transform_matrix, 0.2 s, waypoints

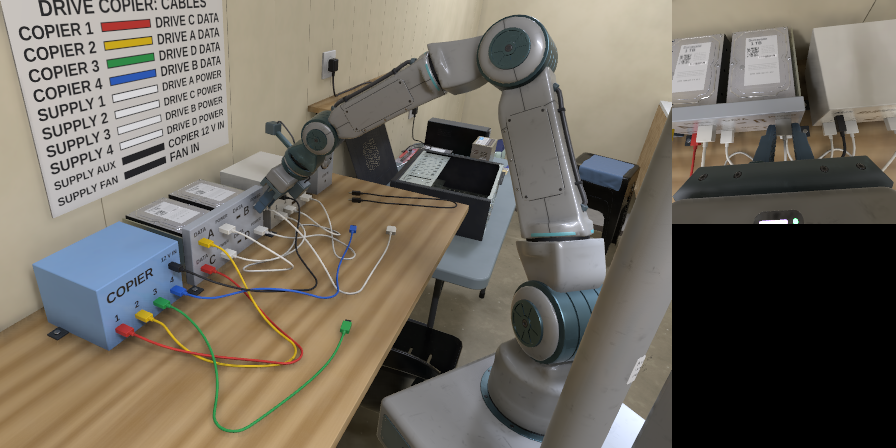R 624 230 98, 48 35 -80, 58 -81 -1, 22. Base. Camera -248 565 548, 76 -45 -47, -48 -88 6
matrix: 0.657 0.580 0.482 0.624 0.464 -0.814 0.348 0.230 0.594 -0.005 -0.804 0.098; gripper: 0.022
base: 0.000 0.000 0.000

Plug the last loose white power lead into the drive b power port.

matrix: 0.655 0.576 0.488 0.622 0.459 -0.817 0.348 0.229 0.600 -0.004 -0.800 0.098; gripper: 0.000
base: 0.000 0.000 0.001
